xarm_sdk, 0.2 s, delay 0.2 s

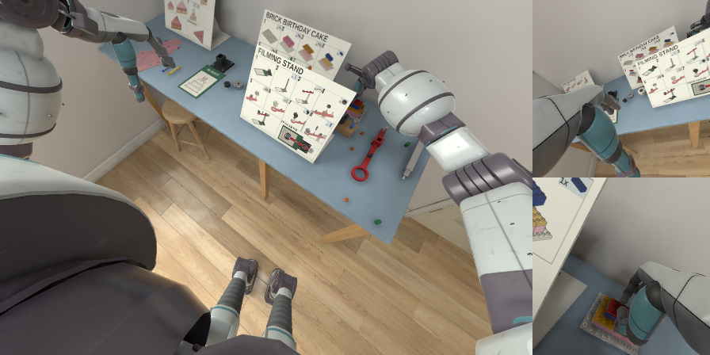R 939 -158 69, 3 7 -100, 96 -28 1, 0, tips 24 44 132, 27 71 134, 8 55 92. L 493 449 347, 0 0 -100, -100 0 0, 119, tips 21 14 152, 30 -130 154, 6 -130 154. Base. Camera 162 18 679, 39 13 -91, 31 -95 0
right.set_servo_cartesian([939.3, -157.6, 68.8, 179.7, -4.6, 73.7])
right.set_gripper_position(0)
right.move_thumb(24.3, 43.5, 132.2)
right.move_index(27.2, 70.6, 134.3)
right.move_middle(8.4, 54.5, 91.6)
left.set_servo_cartesian([493.2, 448.7, 346.8, 180.0, 0.0, -90.0])
left.set_gripper_position(850)
left.move_thumb(21.4, 13.5, 151.9)
left.move_index(29.9, -129.6, 153.6)
left.move_middle(5.8, -130.1, 154.5)
base.move(0.0, 0.0, 0.0)

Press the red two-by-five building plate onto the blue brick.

right.set_servo_cartesian([939.6, -157.8, 57.3, 179.7, -4.6, 73.7])
right.move_thumb(24.1, 44.6, 132.9)
right.move_index(27.4, 72.3, 135.3)
right.move_middle(7.6, 54.4, 92.9)
left.set_servo_cartesian([493.3, 448.9, 346.6, 179.9, -0.1, -90.0])
base.move(0.0, 0.1, 0.0)
